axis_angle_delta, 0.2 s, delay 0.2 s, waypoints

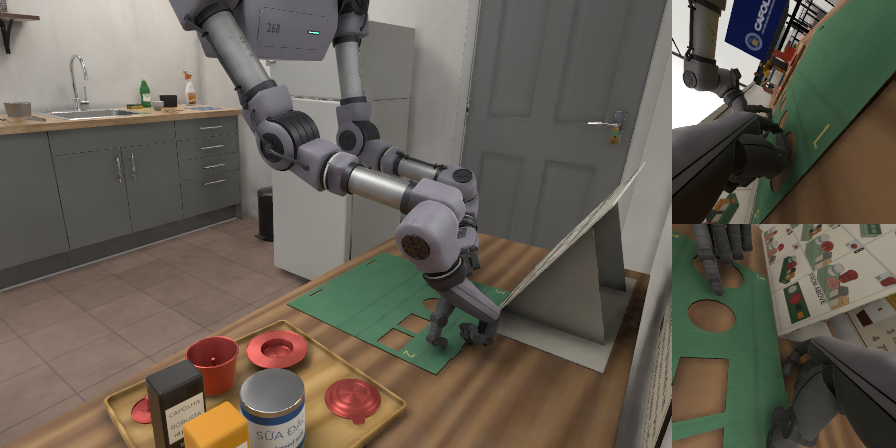R 573 -127 2, -1 -16 -99, 61 78 -13, 25, tips 15 18 108, 23 73 109, 5 44 74, -11 40 66, -27 38 60. L 489 86 -7, 48 -25 -84, -4 95 -30, 0, tips 33 -76 96, 27 -114 120, 5 -40 64, -11 -38 59, -27 -36 55. Base. Camera 789 -737 435, -58 74 -34, 78 63 3

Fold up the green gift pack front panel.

right position: -0.6 0.3 1.0; rotation: 0.06 0.55 -0.83 0.6; gripper: 2.5; thumb: 0.0 0.0 0.0; index: 0.0 0.0 0.0; middle: 0.0 0.0 0.0; ring: 0.0 0.0 0.0; little: 0.0 0.0 -0.1
left position: -0.6 0.2 -1.7; rotation: 0.98 0.10 0.17 3.5; thumb: 0.1 0.2 0.2; index: -0.3 3.1 0.6; middle: 0.0 0.1 0.0; ring: 0.0 0.0 0.0; little: 0.0 0.0 0.1
base: 0.0 0.0 0.0
